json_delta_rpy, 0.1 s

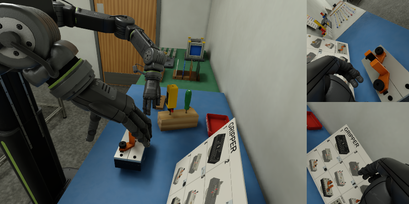R 554 -361 348, 0 0 -100, 97 26 0, 81, tips 13 -10 103, 18 89 104, 3 90 105, -11 90 102, -24 88 86. L 546 -21 185, 0 0 -100, -8 100 0, 34, tips 13 -16 105, 20 -63 105, 5 -63 105, -8 -34 56, -18 -33 50. Base. Camera 653 -596 570, -13 85 -51, 99 16 3

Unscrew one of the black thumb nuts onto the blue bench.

{"left": {"position": {"x": -2.6, "y": -6.8, "z": -10.6}, "rotation": {"roll": 0.0, "pitch": 0.0, "yaw": 0.5}}}
